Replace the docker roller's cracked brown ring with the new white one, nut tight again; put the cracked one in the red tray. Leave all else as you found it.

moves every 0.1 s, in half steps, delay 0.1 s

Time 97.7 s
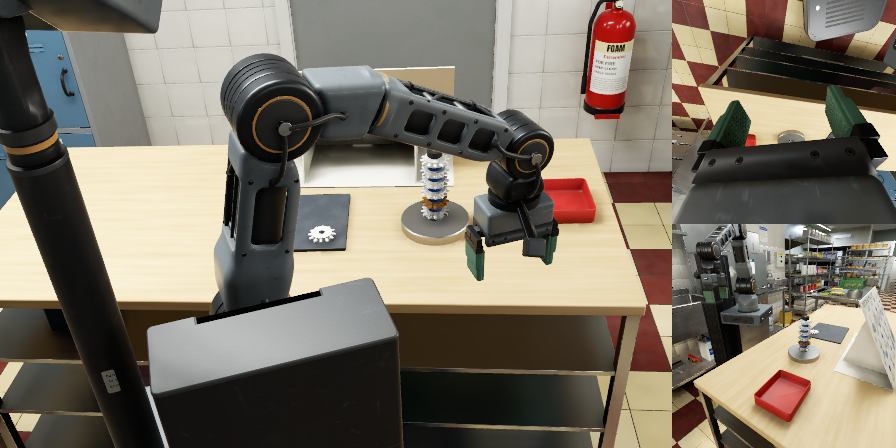C535 R545672462500600501403500475094e470590436

hold
B504500494
B515500479
B526499461
R499500504 B532499451
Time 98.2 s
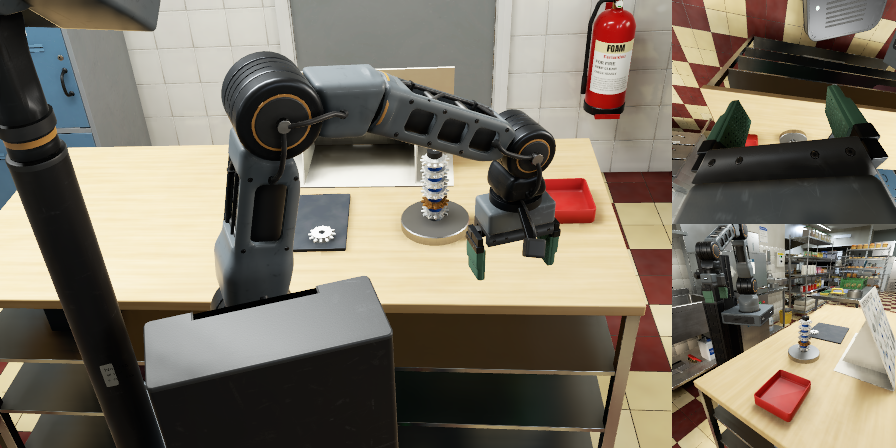C535 R546672463500600501402500481094e470590441

B529499456
B519499473
hold
hold
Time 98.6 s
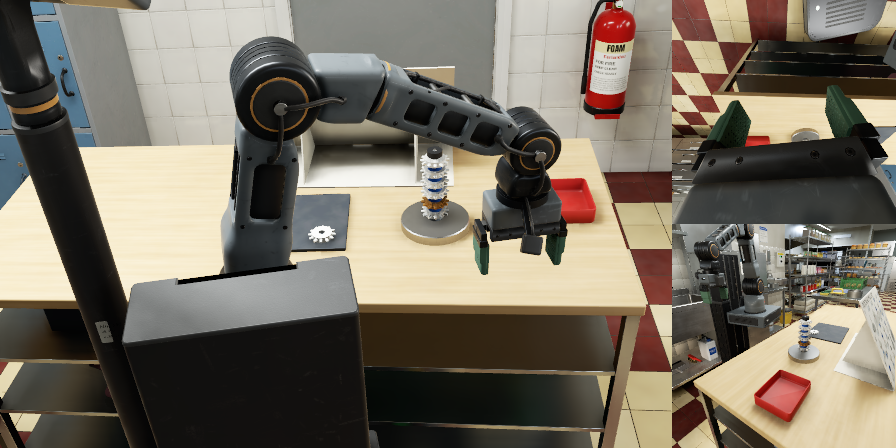C535 R548672463500600501401500490094e471590448

hold
hold
hold
R500500500
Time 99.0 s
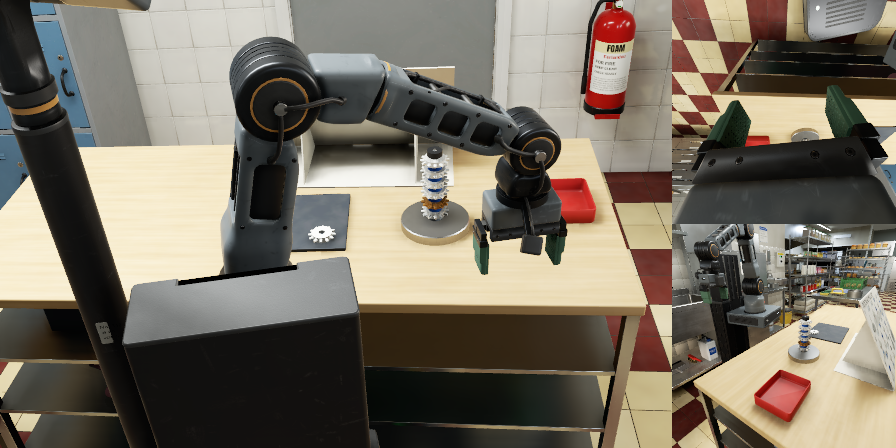C535 R548672464500600501401500489094e470590448

hold
hold
hold
R496500517500516500460
R493498538500536500460
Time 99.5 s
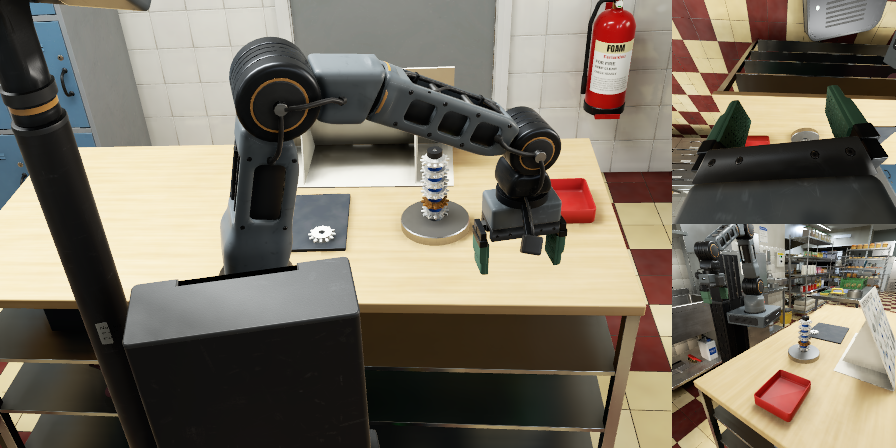C535 R548672464500600501401500490094e470590448

R486498567500564500460
R482498589499588498500
R480498603501602497460
R479498606502606499466
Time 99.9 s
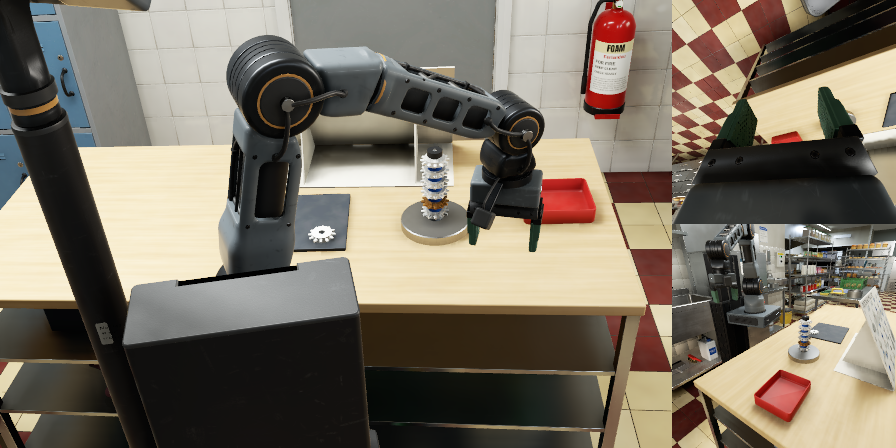C535 R545672482501600500412501548067e471590451

R479498607502606499500
R478498608502606499500
R478498608502606499500
R478496608503608501500
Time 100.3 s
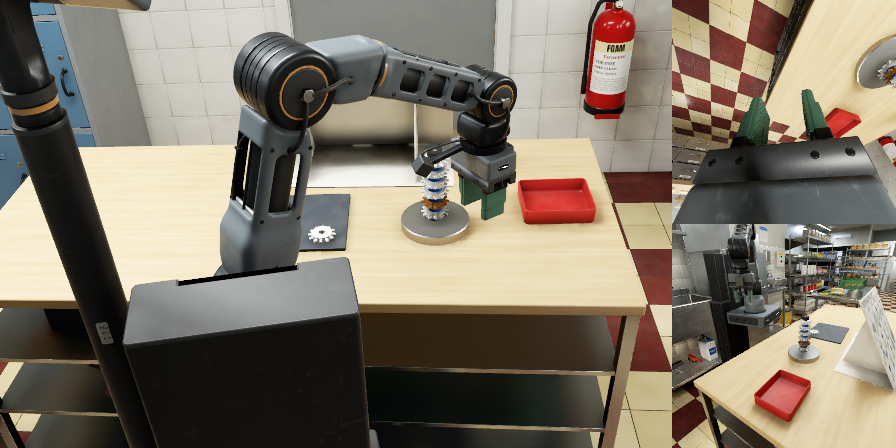C535 R540672504501600499470501595042e474592458

R480496609503608501500
R479496607502606499500
R478498608502606499500
R478498608502608499500
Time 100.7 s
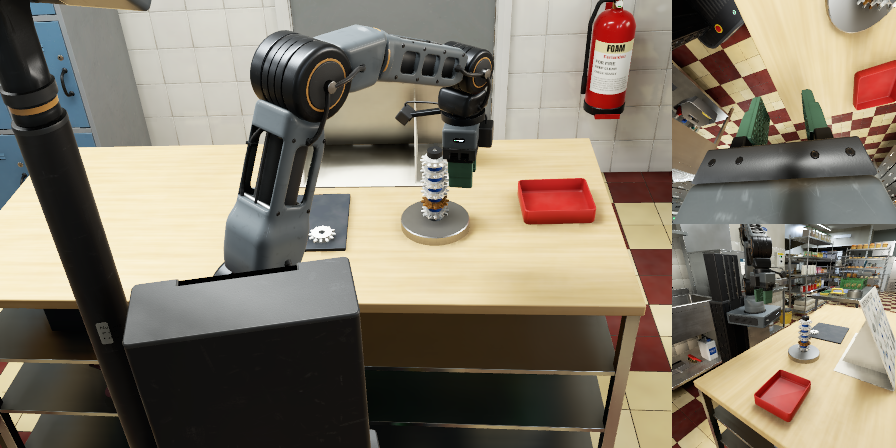C535 R535671526500600499544500590042e478595468

R478498610502608499500
R479496607502606499500
R481496605502602499500
R482498598502596499500
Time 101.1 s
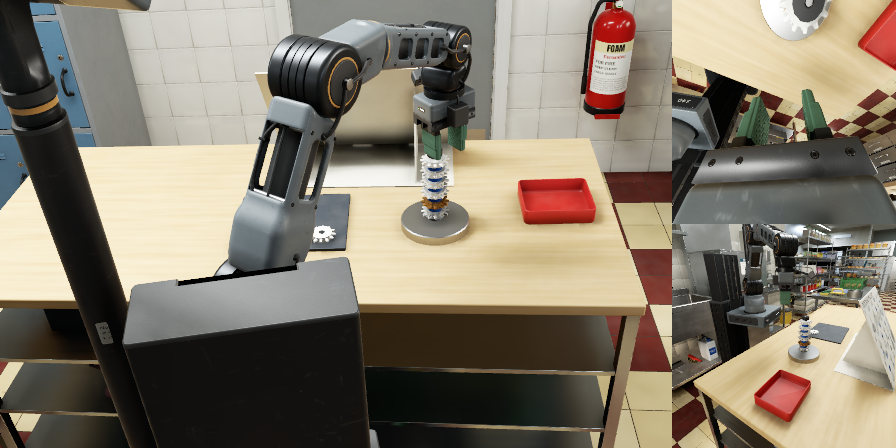C535 R531670549500600499594500535042e482602481

R484500579502578499500
R488504558502558499500
R495512533502534499500
R498520514502514499500
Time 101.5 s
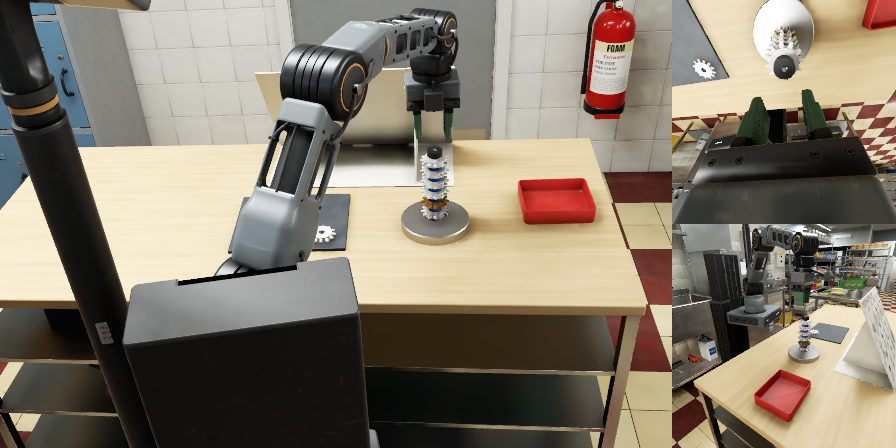C535 R528671561500600499600500492042e484609490

R500516504
R500510500
hold
hold
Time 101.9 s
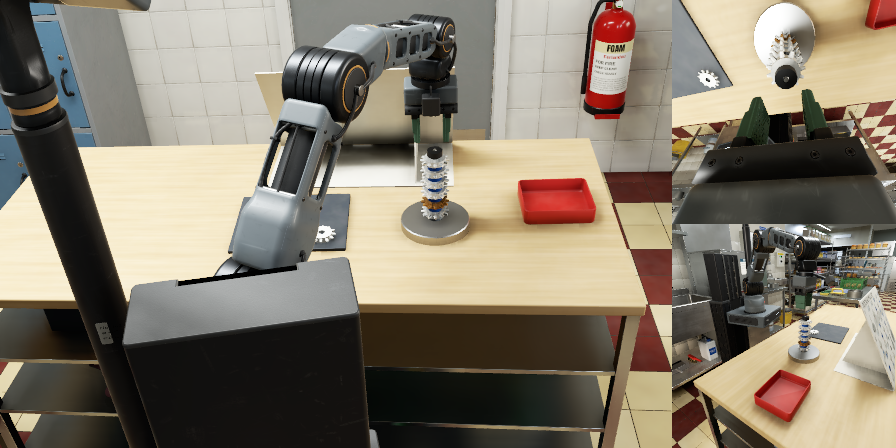C535 R528674562500600500600500491042e484609490

hold
R500502500
hold
hold
hold
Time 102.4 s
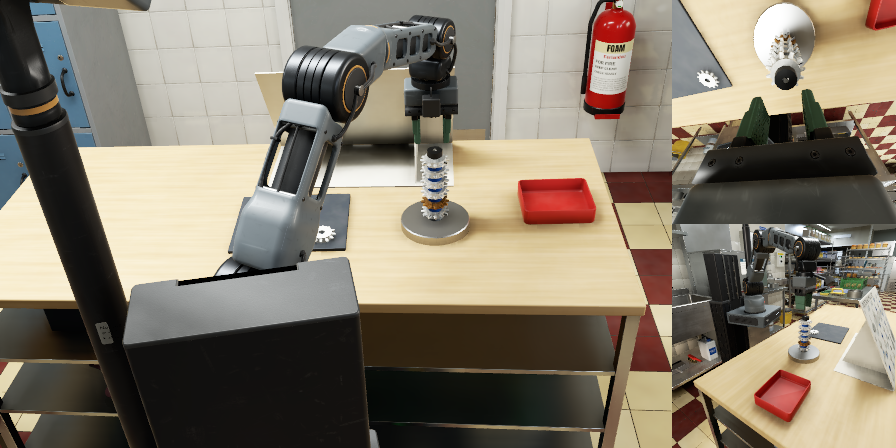C535 R528674562500600500600500491042e484609490

R502512504500508500500
R505526507500516500500
R507542510500522500500
R507548512500526500500
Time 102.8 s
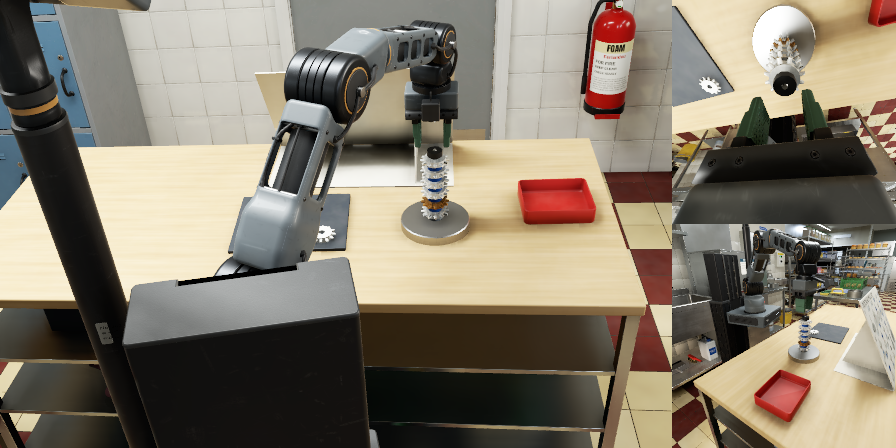C535 R529679563500600500598500481042e485611492

R506542513500524500500
R504528509500516500500
R502514505502508499500
R501508502500504500500
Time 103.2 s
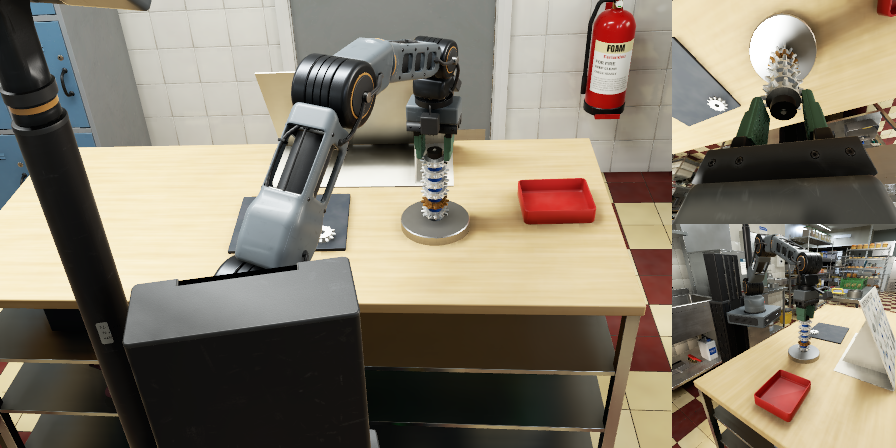C535 R530686565500600500595500469042e486614495

R500504500500502500500
hold
R500500500
hold
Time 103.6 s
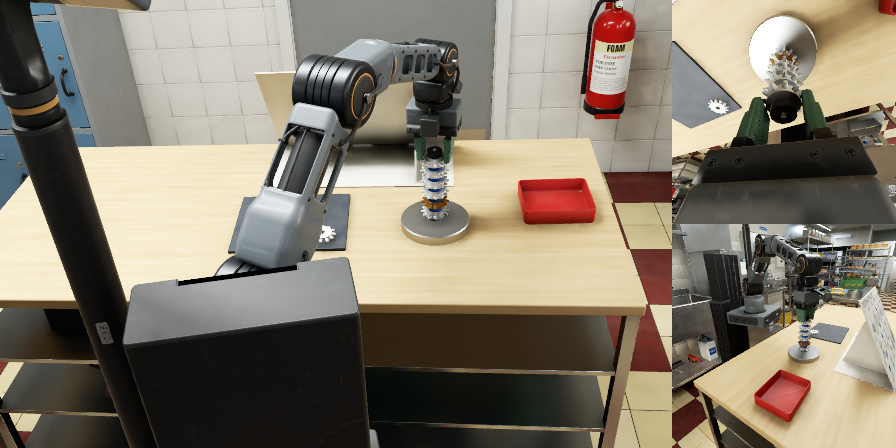C535 R530686565500600500595500468042e486614495

hold
R500500500500500500477
hold
hold
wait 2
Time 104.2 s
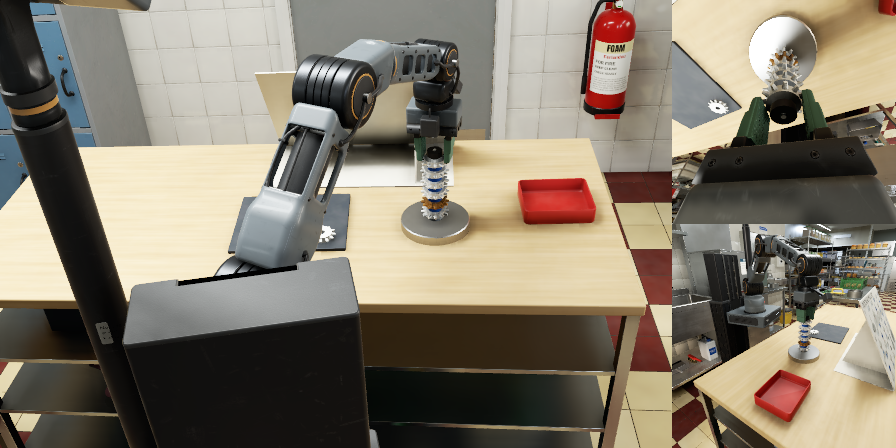C535 R529686565500600500595500468034e486614495

hold
hold
hold
R500500500499476498500
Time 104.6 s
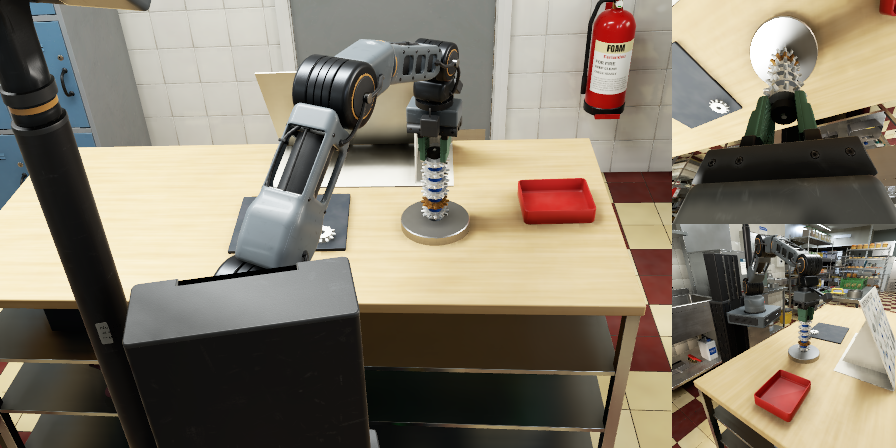C535 R530686565500600500595500468028e486614495

R500500500499432498500
R500498500500396500500
R502498499498384501500
R502498499498384501500
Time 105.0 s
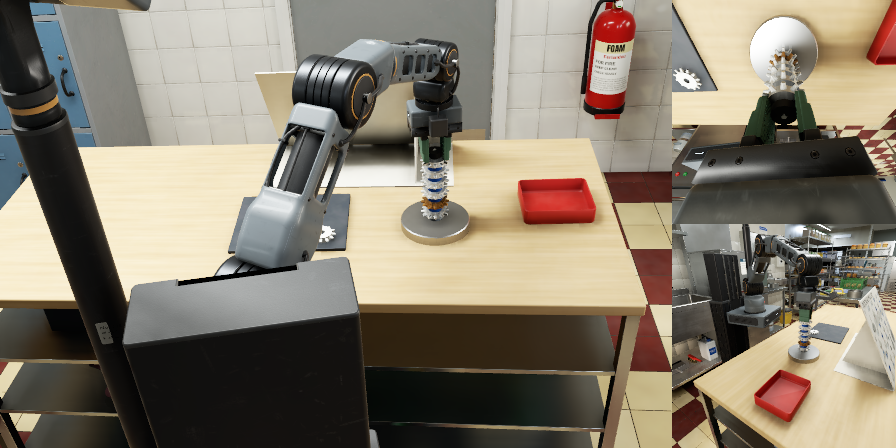C535 R530686565500600500596500529028e486614495

R502498499498384501500
R502498499498384501500
R502498499498384501500
R502498499498384501500
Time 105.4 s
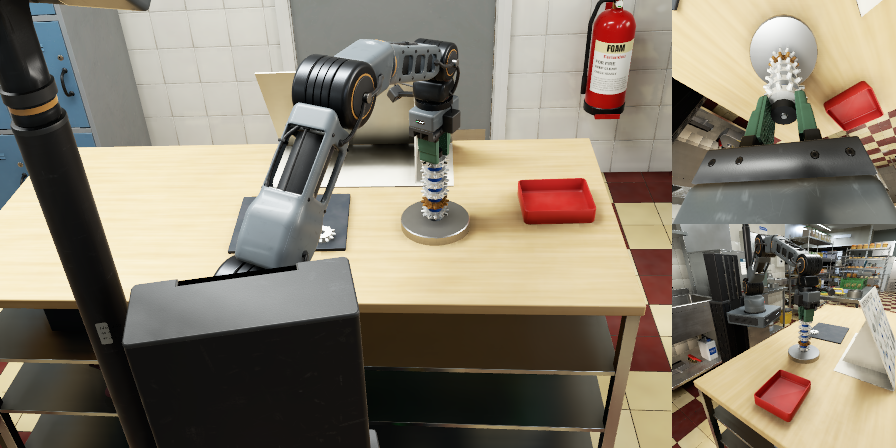C535 R530686565500600500543500590028e486614495

R502498499497384499500
R502498499497384499500
R502498499497382499500
R502498499497382499500
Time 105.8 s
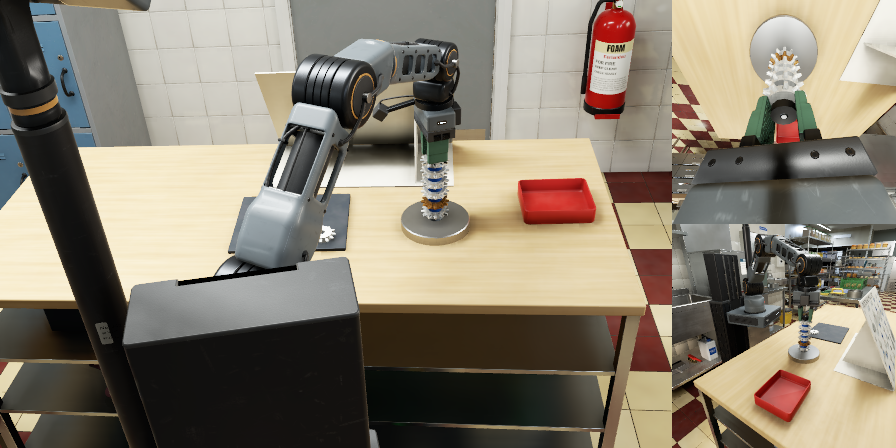C535 R530686565500600501461499592028e486614495

R502498499497384499500
R502498499497384499500
R502498499497384499500
R500498500497384499500
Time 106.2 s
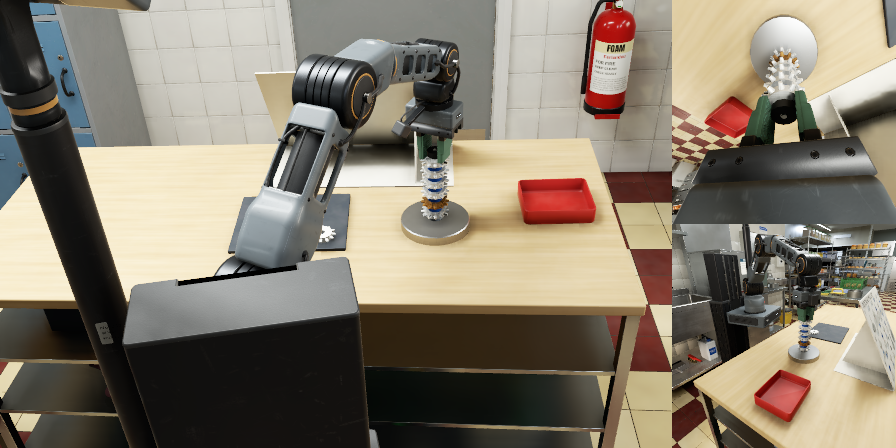C535 R530686565499600501406499533028e486614495

R500498500497384499500
R500500500499384498500
R500500500499382498500
R500498500499382498500
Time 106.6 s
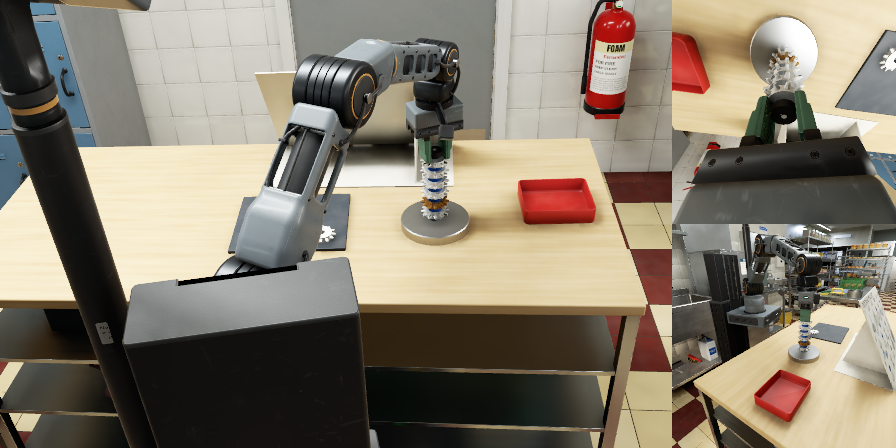C535 R530686565500600500407500462028e486614495

R500498500499384498500
R500498500499384498500
R500498500497384499500
R500498500497384499500
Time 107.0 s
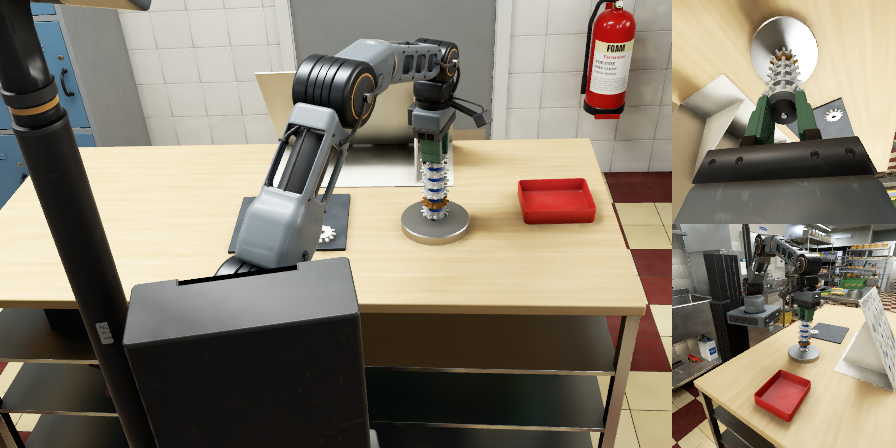C535 R530686565500600500476500403028e486614495

R500498500498384501500
R500498500498384501500
R500498500498382501500
R500498500497408499500
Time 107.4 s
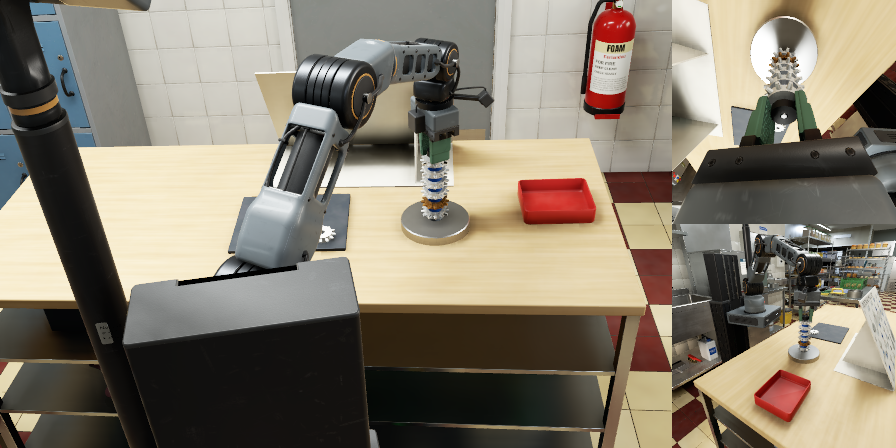C535 R530686565500600500556501417028e486614495

R500500500499452498500
hold
hold
hold
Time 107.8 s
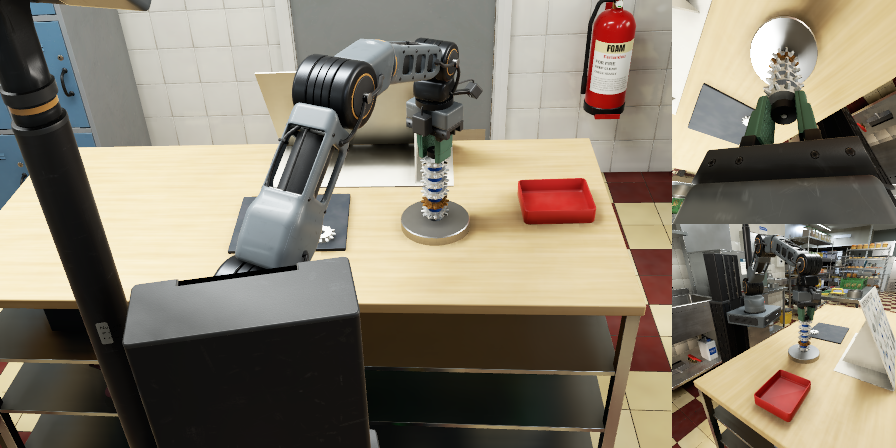C535 R530686565500600500572501431028e486614495

R500500500499500498514
R500500500499500498508
hold
hold
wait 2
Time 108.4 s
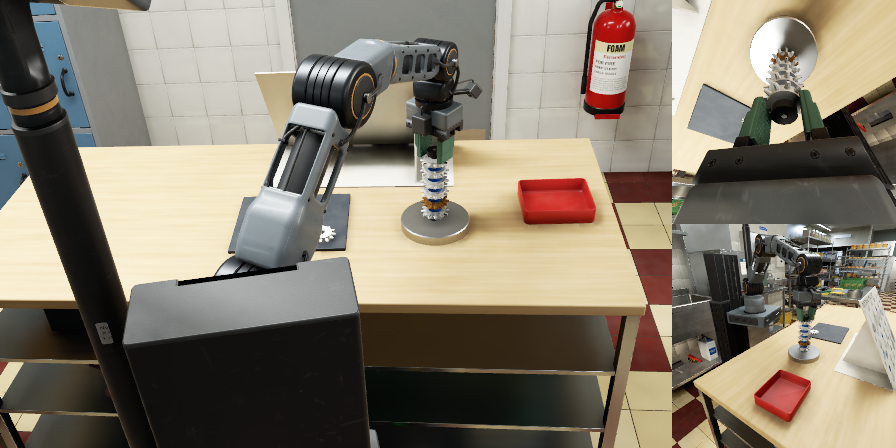C535 R530686565500600500572500431036e486614495

R500498500500526500500
R500498500500572500500
R502500499500608500500
R501502497500620500500
